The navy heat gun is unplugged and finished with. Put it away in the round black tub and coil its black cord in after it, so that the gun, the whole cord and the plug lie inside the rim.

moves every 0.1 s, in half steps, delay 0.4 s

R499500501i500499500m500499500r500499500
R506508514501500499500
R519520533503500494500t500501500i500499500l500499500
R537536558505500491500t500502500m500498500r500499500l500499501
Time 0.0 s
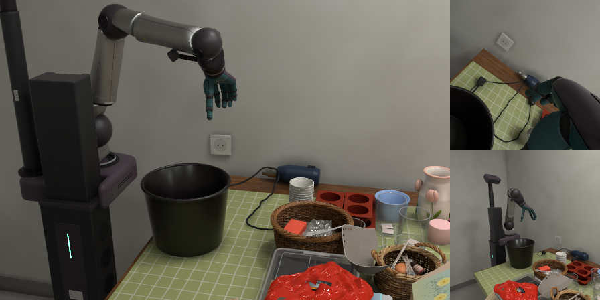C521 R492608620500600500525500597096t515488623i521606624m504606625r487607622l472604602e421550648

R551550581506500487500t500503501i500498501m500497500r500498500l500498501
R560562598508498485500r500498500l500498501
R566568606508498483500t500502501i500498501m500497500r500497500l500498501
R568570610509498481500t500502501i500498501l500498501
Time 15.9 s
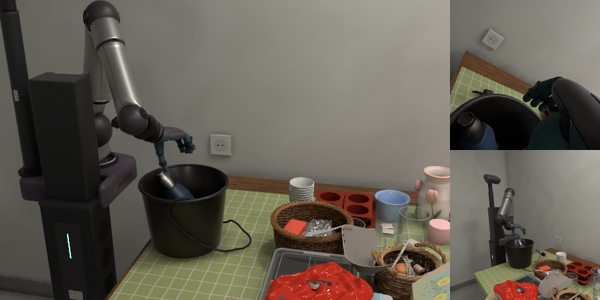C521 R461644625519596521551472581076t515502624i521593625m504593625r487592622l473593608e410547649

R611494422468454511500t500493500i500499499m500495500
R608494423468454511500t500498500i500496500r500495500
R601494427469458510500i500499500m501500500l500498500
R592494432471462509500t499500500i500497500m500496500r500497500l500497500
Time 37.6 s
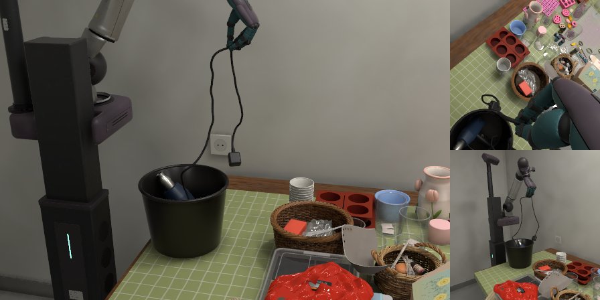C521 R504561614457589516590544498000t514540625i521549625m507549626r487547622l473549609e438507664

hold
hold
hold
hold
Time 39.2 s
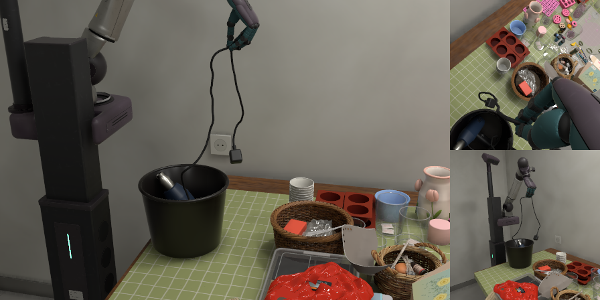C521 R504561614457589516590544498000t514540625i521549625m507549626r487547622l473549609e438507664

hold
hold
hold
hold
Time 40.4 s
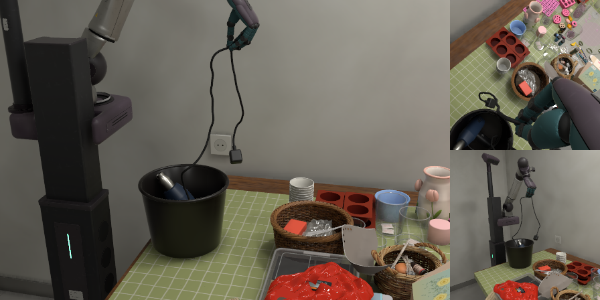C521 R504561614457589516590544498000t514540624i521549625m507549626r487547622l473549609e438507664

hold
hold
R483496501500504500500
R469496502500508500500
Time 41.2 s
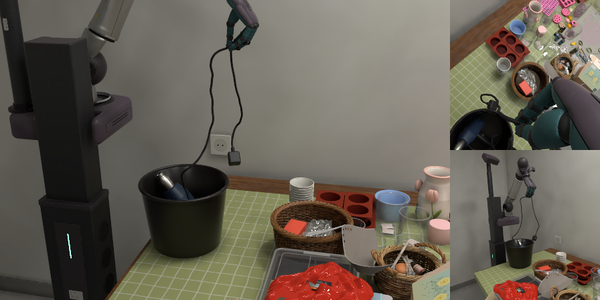C521 R504561614457589516590544497000t514540624i521549625m507549626r487547622l473549609e438507664

R416498500499524504500e418472510
R406506499497528503500e401470502
R402518498497532506500
R405530495497534506500e362470450
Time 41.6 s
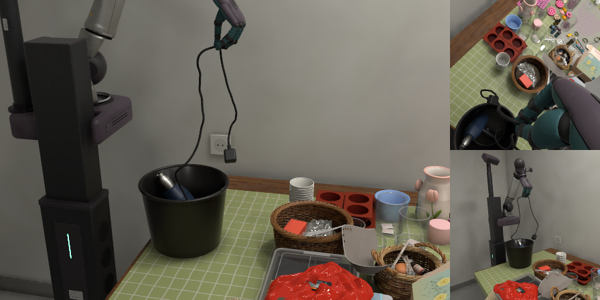C521 R495560614458589520589544489000t514540624i521549625m507549626r487547622l473549609e430504665

R413542491499534507500e336478392
R426552489500530506500e339492365
R436562488499528504500e376506387
R443572489496526504500e421508442
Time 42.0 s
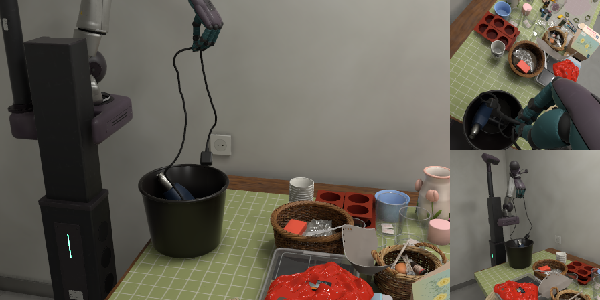C521 R480562614460588526585546474000t514541624i521549625m507549626r487547622l473549609e414499666

R449580491496524504500e461504492
R453588495496520504500e492498517
R460594496499512504500e514496523
R464598497e529496524
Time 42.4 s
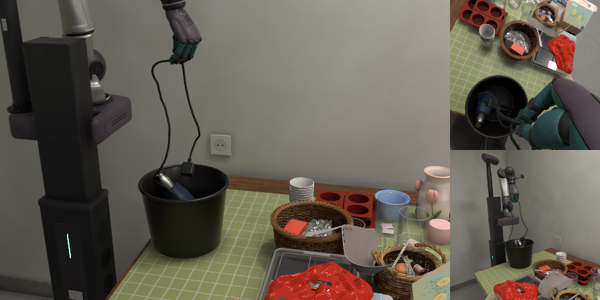C521 R467571612463587532577548459000t513541624i521548625m507549626r487547622l473549609e389496647

R466598502500496503500e539496525
R465594506499488501500e550496532
R464590510499482501500e561496539
R462588512497476500500e574500546
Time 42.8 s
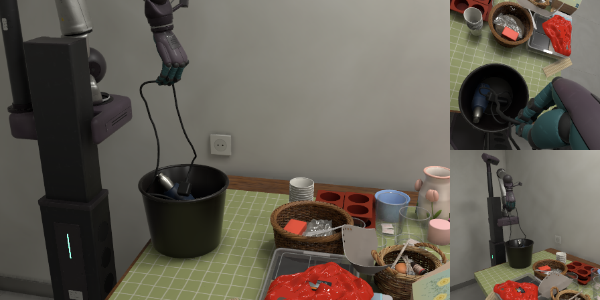C521 R459586611464587535571550451000t513541624i521548625m507549626r487547622l473549609e386497647

R464582513499474501500e574502540
R465574514497472500500e567506531
R469562513500474500500
R472550513500476500500
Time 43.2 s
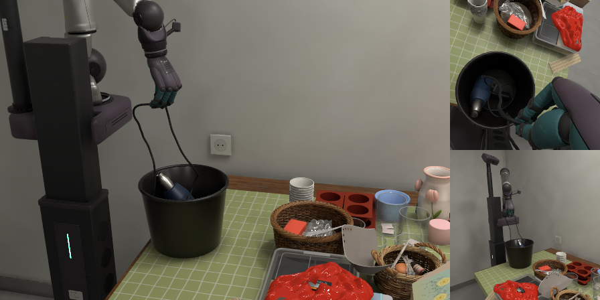C521 R452603612460586532575551457000t513541624i521549625m507549626r487547622l473549609e397496655

R476542511500478500500
R479536511500480500500
R483528509500484500500
R488520508500490500500
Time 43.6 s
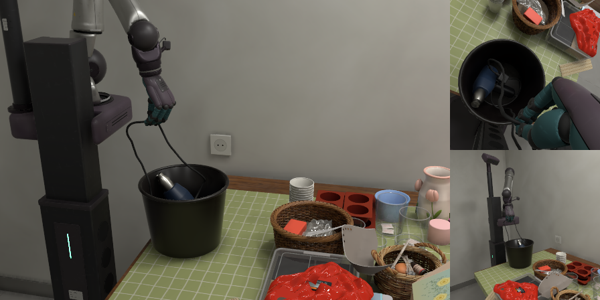C521 R447614614456586525580551467000t513541624i521549625m507549626r487547622l473549609e406497659

R493510505499494499500
hold
R499502501
hold
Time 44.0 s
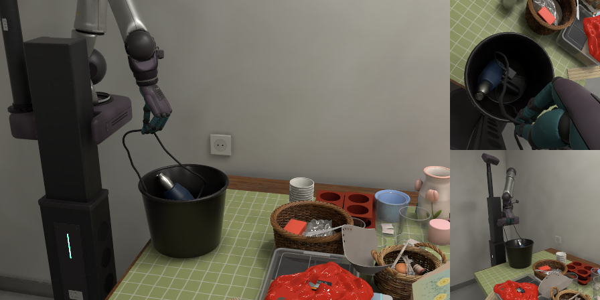C521 R444620615453586520583551476000t514541624i521549625m507549626r487547622l473549609e412497659

hold
hold
hold
hold
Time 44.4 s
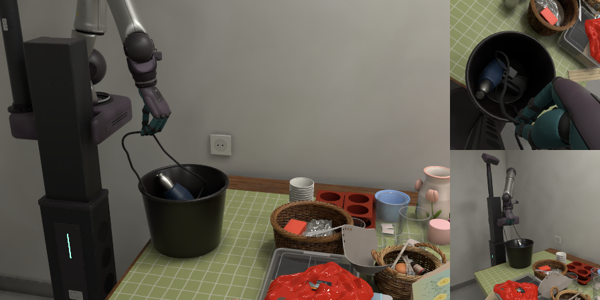C521 R443620615453586519583550477000t514541624i521549625m507549626r487547622l473549609e411497659

R501500501
hold
hold
hold
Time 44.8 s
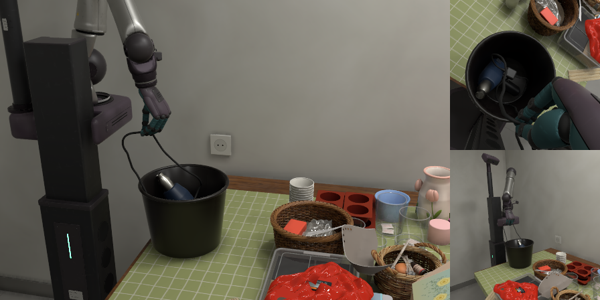C521 R443621615453586519583550477000t514541624i521549625m507549626r487547622l473549609e411497659

R500520494506490500500
R499544489510478498500
R502570483514466496500
R506584481515458495500
R513586480515448495500
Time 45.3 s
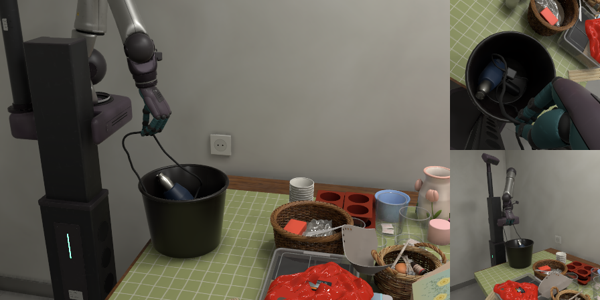C521 R444621615453586519583550477000t514541624i521549625m507549626r487547622l473549609e412497659

R522582476515436498500
R533574476513426498500
R540572477513420501500
R543572480511418499500
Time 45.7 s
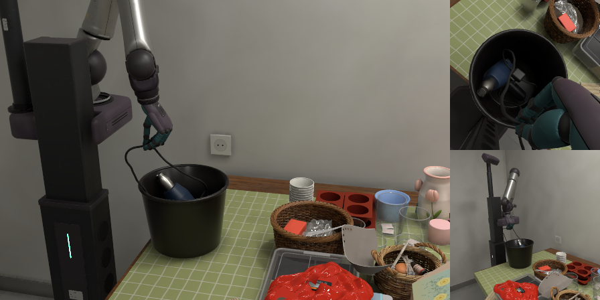C521 R444633612450585515587550501000t514541624i521548625m507549626r487547622l473549609e433504650

R545574484511416502500
R548576489509416502500
R549576496506418503500e569572487
R548578500503422503500
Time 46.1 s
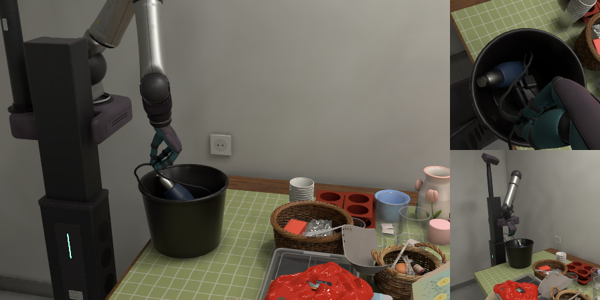C521 R450646607447585499577549542000t514541624i521548625m506549626r487547622l473549609e448515639

R548576503503424503500
R541570502503432503500
R536562503503438503500
R528556501501446501500
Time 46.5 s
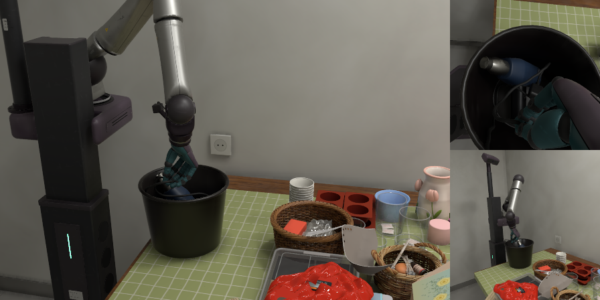C521 R459659605451584478548547574000t514541624i521548625m506548625r487547622l473549609e460527636

R524552500500452500500
R520550499500456497500
R518550498500456497500
R517550496500456500500
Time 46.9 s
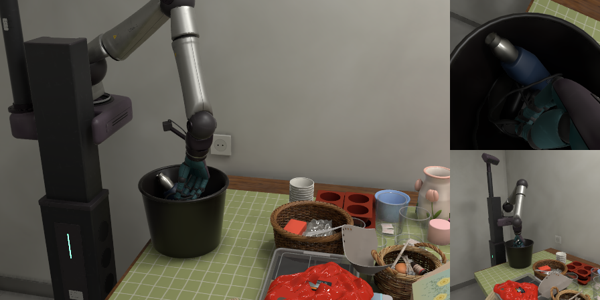C521 R466670605460584462516547587000t515541624i521548625m506548625r487547622l473549609e468537636

R518548498500458500500e525544512
R515542498500464500500e522538512
R513534498500470500500
hold
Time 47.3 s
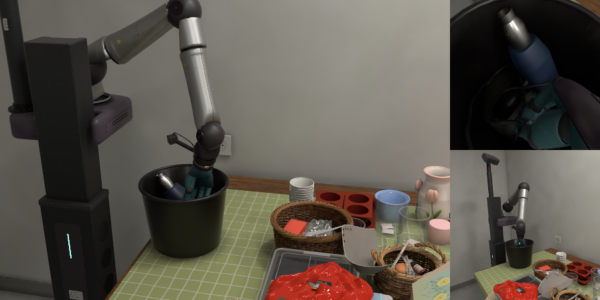C521 R469677604470584455497547588000t515541624i521548625m506548625r487547622l473549609e471542636

R503510500
hold
hold
hold
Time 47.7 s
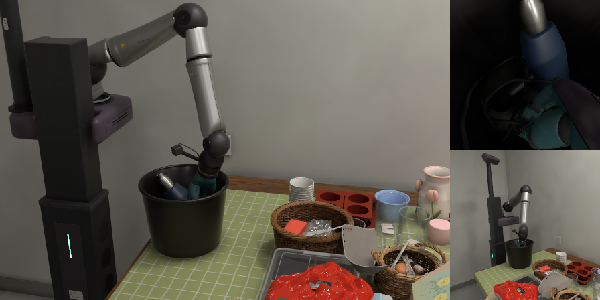C521 R472684603480584450479547586000t515541624i521548625m506548625r487547622l473549609e475549638

R494490497501510499500
R487478494504522498500
R483464490507538495500
R480454487510550495500
R478442483513564495500
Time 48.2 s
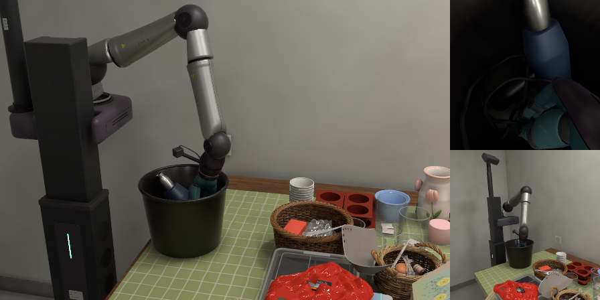C521 R473685603481584449477547585000t515541624i521548625m506548625r487547622l473549609e475550638

R475434480514574496500e455452446
R471428479515582495500e448448447
R469426477515584495500e453452463
R466426478515582495500e467462483
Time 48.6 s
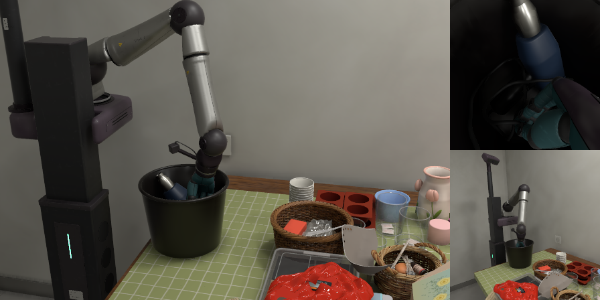C521 R470680602474586456493544589000t515541624i521548625m506548625r487547622l473549609e472545633

R468430479515578495500e479472497
R472438483514568496500e489482506
R477448484511558497500e490484502
R481460488508546497500e489486498
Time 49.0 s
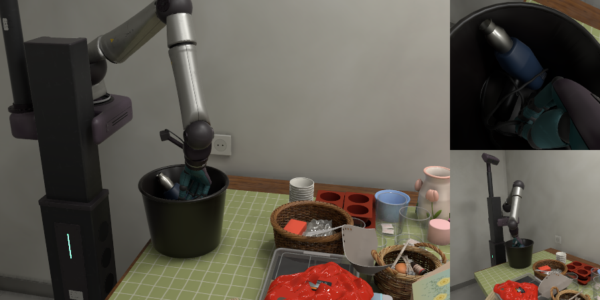C521 R465668599460590481539535585000t514542624i521549625m506548625r487547622l473549609e463535624

R487470491506534500500e487486494
R491482495503520500500e490492493
hold
hold
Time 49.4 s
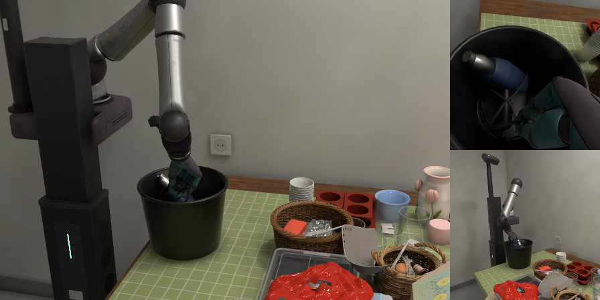C521 R461659597459591502567529568000t514542624i521549625m506548625r487547622l473549609e461533625

hold
hold
hold
R496498502
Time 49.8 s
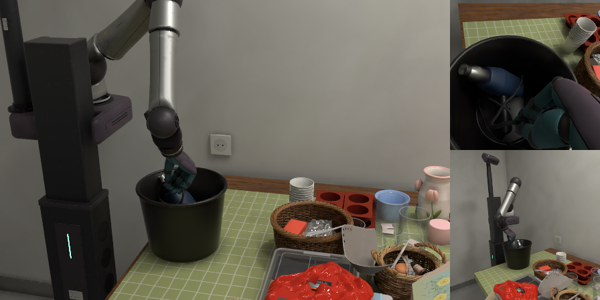C521 R460655596461591510577527558000t514542624i521549625m506548625r487547622l472549609e459531624

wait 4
R500502506499510501500
R502504510494520503500
R505508513490534505500
R508510515488544508500
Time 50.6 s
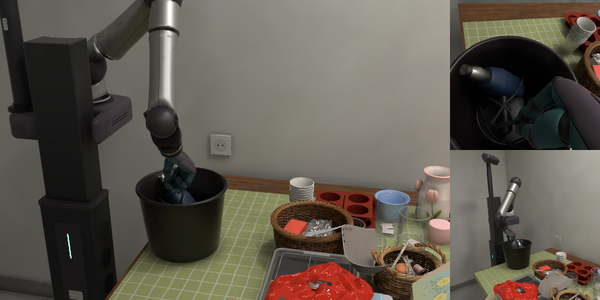C521 R459655596460591510577527558000t514542624i521549625m506548625r487547622l472549609e459531624

R508512518486554509500
R509514519483562509500
R508514521482566511500e506490544
R508514521482566511500
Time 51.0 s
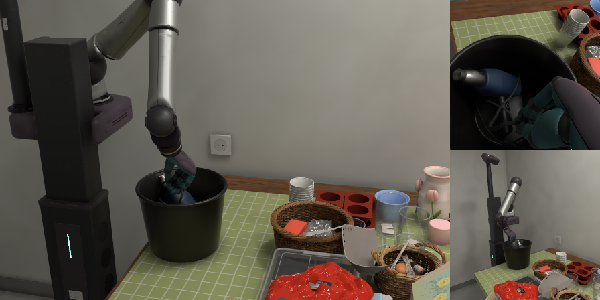C521 R460656598460591512583530547000t514542624i521549625m506548625r487547622l473549609e459530625

R508516521482566511500
R508516521482566511500
R509516519485566513500
R509514519488566516500
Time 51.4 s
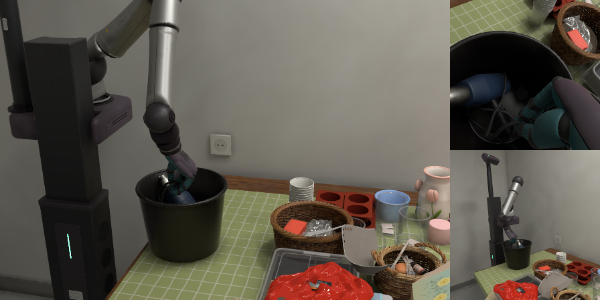C521 R462658601460590518592538513000t514542624i521549625m506548625r487547622l473549609e460528630

R509516519494566519500
R511516518495566520500
R509516517497566521500
R509516517497566521500
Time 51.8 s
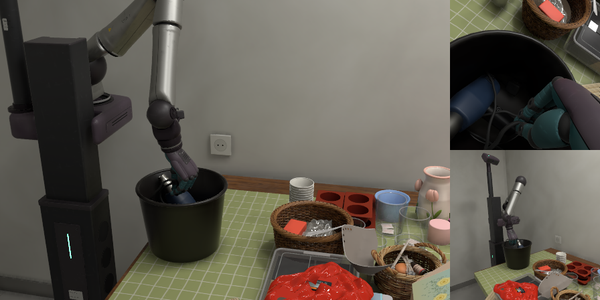C521 R463661604462589525586544475000t514542624i521549625m506548625r487547622l473549609e461527638

R508516518498566520500
R508516518497564519500e533552573
R505514515498558517500e529550569
R505512513497550516500
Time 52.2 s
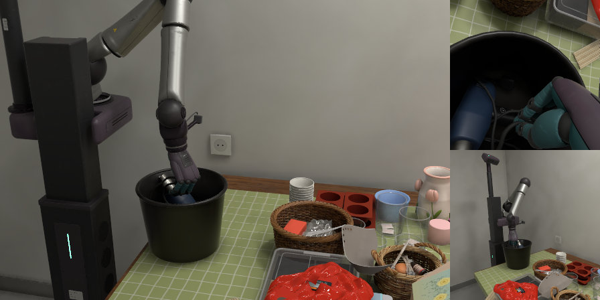C521 R465663607463585537565552444000t514543624i521549625m506548625r487547622l473549609e465531648

R503508511499540513500
R500506508499530510500
hold
R499502501
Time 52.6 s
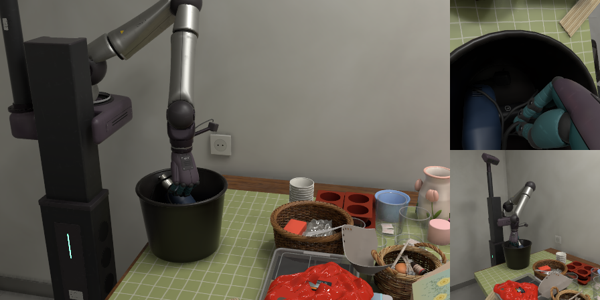C521 R467666610469582548536556426000t514543624i521549625m506548625r487547622l473549609e470538659

hold
R499500501500502500500
hold
hold
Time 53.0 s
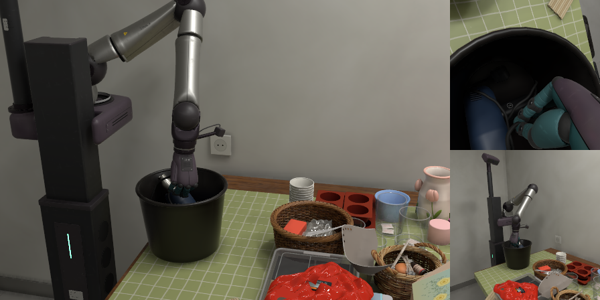C521 R467667612473581552520557421000t514543624i521549625m506548625r487547622l473549609e473543665

hold
R497500500501490496500
R496502499501476493500
R493504496502462489500
R491506495502450486500
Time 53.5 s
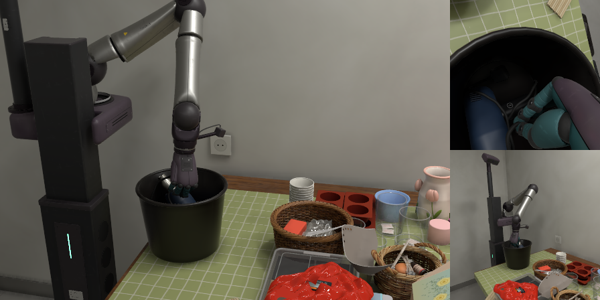C521 R467667612473581552519557420000t514543624i521549625m506548625r487547622l473549609e473544666

R488506495503438484500
R488506495503430481500e479464425
R486506495502424480500e478468423
R486506495502422480500
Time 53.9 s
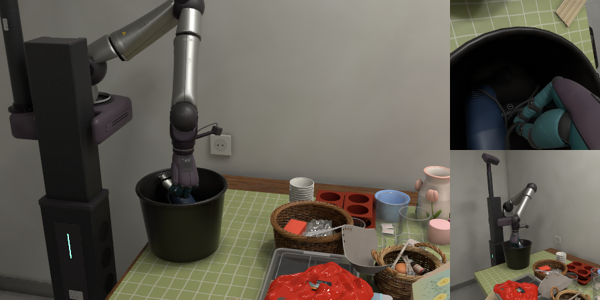C521 R467668611469582549533557425000t514543624i521549625m506548625r487547622l473549609e472541662

R486506495503420479500
R484506494503420479500
R484506494503420479500
R483508495503420479500
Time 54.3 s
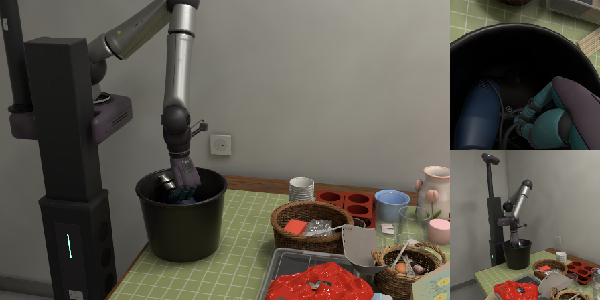C521 R464669610460585534568553449000t514543624i521549625m506548625r487547622l473549609e468535647

R483508498505420480500
R483508495506420481500
R484508494512420487500
R483508492518420492500e511532470
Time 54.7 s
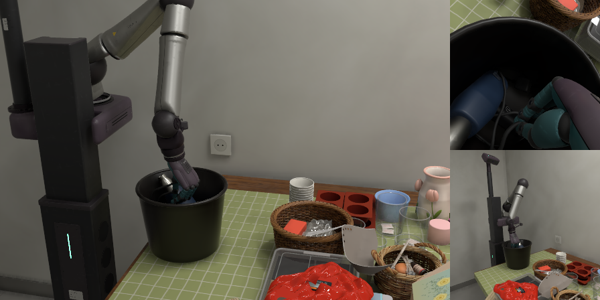C521 R462670608458589517589544487000t514543624i521549625m506547625r487547622l473549609e466533637

R483510492521420498500
R483510492520420499500
R481510494520422499500
R481508494521422500500
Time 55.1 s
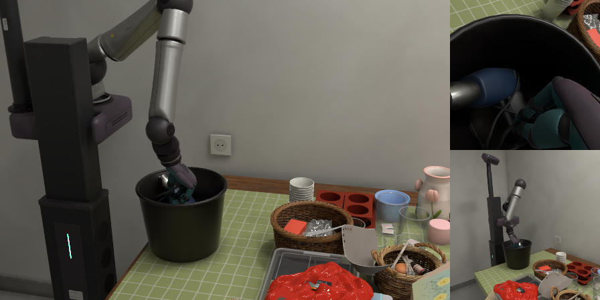C521 R460672607461592505590536526000t514543624i521549625m506547625r487547622l473549609e465535632

R481508494521422500500
R483508492521420500500e518538495
R483508492520420499500e520538502
R484510491518422501500
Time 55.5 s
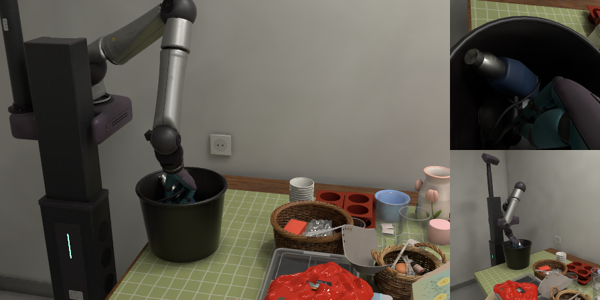C521 R457673605462592497564529571000t514543624i521549625m506547625r487547622l473549609e468543627

R495512493513422501500
R511514494506424500500
R528514496497426497500
R540516498491430495500e515504549
